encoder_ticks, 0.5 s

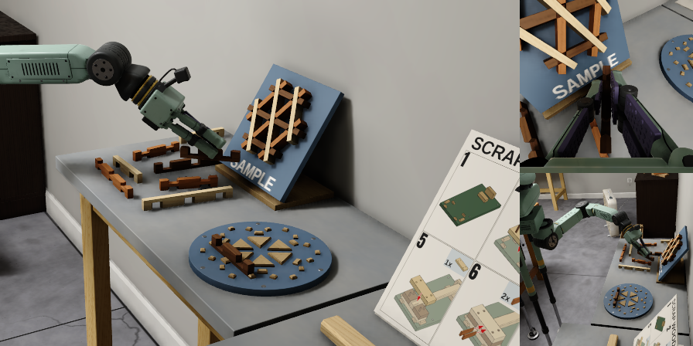R joints -59 96 81 114 86 41 -7, 794 -141 103, 51 -63 -58, -77 -63 0, 11. Torso joints 580. Base. Camera -141 -1169 609, 67 64 -38, 71 -71 4
1372,3145,2968,3346,3029,2519,1964,11,580,0,0,2048

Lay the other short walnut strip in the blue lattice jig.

1543,3094,2943,3259,2904,2577,2183,0,580,0,0,2048
